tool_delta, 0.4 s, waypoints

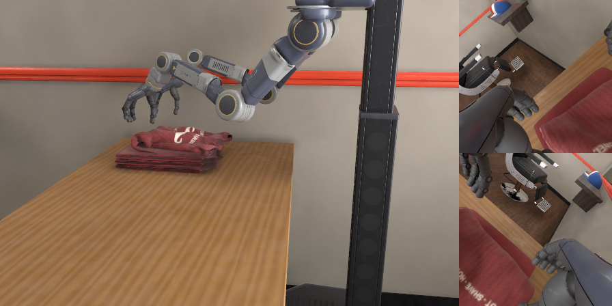R -251 343 1781, -5 100 -7, -100 -5 -3, 61, tips 15 9 124, 21 84 126, 4 85 125, -13 85 122, -28 87 109. L -307 333 1589, -3 100 8, 95 5 -32, 60, tips 14 -9 124, 21 -84 125, 4 -85 125, -12 -85 122, -28 -87 110. Base. Camera 1309, 0 28 96, 100 0 0

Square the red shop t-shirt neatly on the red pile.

R492517547499500499501t500500500i500500500r500500500l500500500 L508483550499500501499t500500500i500500500m500500500r500501500l500501500 B500500500
